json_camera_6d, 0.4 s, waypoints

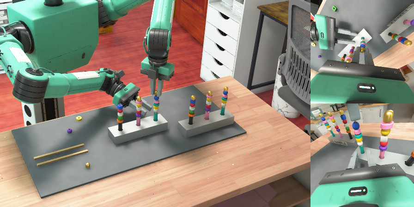R -35 23 1722, 80 56 -23, -53 45 -72, 27. L 4 -42 1652, -4 83 55, 90 27 -34, 15. Camera 1035, 4 -84 -54
{"right": {"position": [-0.035, 0.023, 1.722], "rotation": [0.298, -0.698, -0.652, -0.526, 0.450, -0.722], "gripper": 0.027}, "left": {"position": [0.004, -0.042, 1.652], "rotation": [0.438, -0.484, 0.757, 0.898, 0.274, -0.344], "gripper": 0.015}}

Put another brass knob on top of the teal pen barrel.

{"right": {"position": [-0.035, 0.023, 1.723], "rotation": [0.297, -0.697, -0.652, -0.526, 0.450, -0.721], "gripper": 0.027}, "left": {"position": [0.003, -0.038, 1.656], "rotation": [0.598, -0.425, 0.679, 0.800, 0.354, -0.484], "gripper": 0.012}}
